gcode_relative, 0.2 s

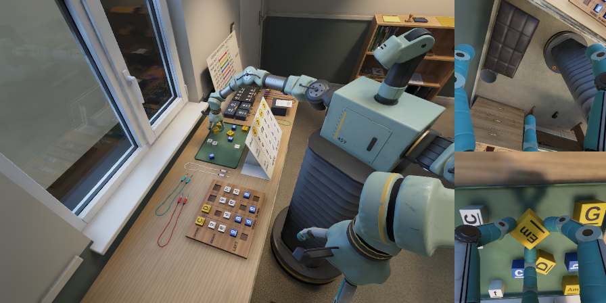R 228 -781 862, 3 -9 -100, -100 -5 -2, 42, tips 0 -29 146, 25 14 147, -25 14 147. L 560 208 1352, 0 0 -100, 0 -100 0, 142, tips 0 82 147, 71 -41 147, -71 -41 147. Base. Camera 776 196 1820, -37 -58 -73, -81 59 -6

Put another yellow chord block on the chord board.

T1 G91 G1 X26.6 Y35.6 Z8.1 A1.2 B-0.2 C-11.4 S26.9
T2 G91 G1 X-0.3 Y0.0 Z0.2
